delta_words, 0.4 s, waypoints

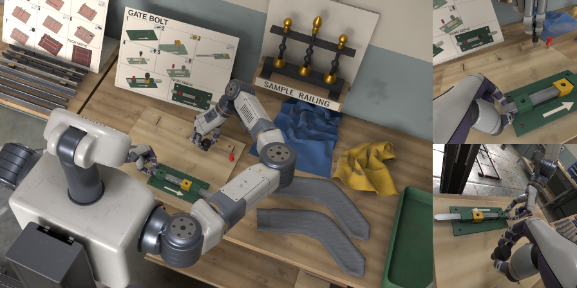R 52 1447 1026, 0 100 0, -94 0 -35, 23, tips 16 28 124, 24 67 125, 6 66 125, -10 43 56, -22 42 51. L -124 1530 968, 42 88 -21, -45 0 -89, 2, tips 15 -35 123, 16 -59 124, 7 -45 62, -10 -43 56, -22 -41 51. Base. Camera 1565, 5 82 58, 100 -6 0

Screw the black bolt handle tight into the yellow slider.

R left 22 down 1 near 39 ccw 38 tipright 1 close 15t502521493i498489497m500490497r500500500l500500500 L down 1 tipaway 0 close 2t504465482i506532482m500501501r500500500l500500500 B500500500
